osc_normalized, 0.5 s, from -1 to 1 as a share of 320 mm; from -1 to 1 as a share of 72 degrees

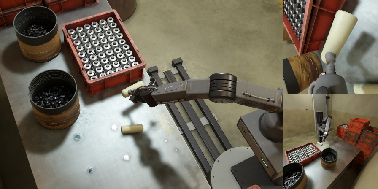R 560 -439 110, 19 -69 -70, -64 46 -62, 0. Base. Camera 1014 543 1734, -26 -49 -83, -91 41 4

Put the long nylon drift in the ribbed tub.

[0.145, 0.241, 0.088, 0.057, -0.021, 0.101, 1.00, 0.000, 0.000, 0.000]
